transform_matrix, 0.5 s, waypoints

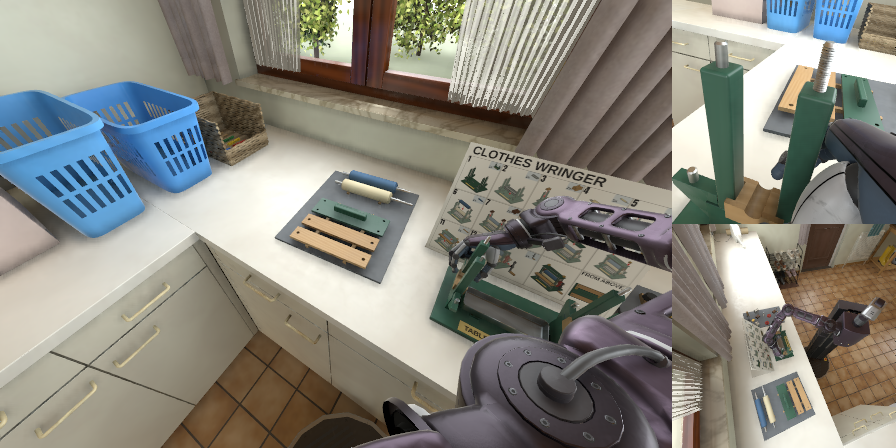R 250 -442 91, -26 47 -84, 88 48 -1, 34, tips 12 16 104, 20 62 105, 5 63 105, -8 34 54, -18 34 48. Base. Head -28 46. Camera 121 -42 562, 61 -32 -72, -47 -88 0
matrix: -0.403 0.876 -0.265 0.250 0.740 0.482 0.470 -0.442 0.539 -0.006 -0.842 0.091; gripper: 0.034; thumb: 0.012 0.016 0.104; index: 0.020 0.062 0.105; middle: 0.005 0.063 0.105; ring: -0.008 0.034 0.054; little: -0.018 0.034 0.048
base: 0.000 0.000 0.000
head: -0.487 0.803

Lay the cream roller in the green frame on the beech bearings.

matrix: -0.458 0.881 -0.122 0.250 0.848 0.474 0.237 -0.442 0.266 0.005 -0.964 0.209; gripper: 0.037; thumb: 0.012 0.012 0.104; index: 0.020 0.066 0.105; middle: 0.005 0.066 0.105; ring: -0.008 0.034 0.055; little: -0.018 0.033 0.049
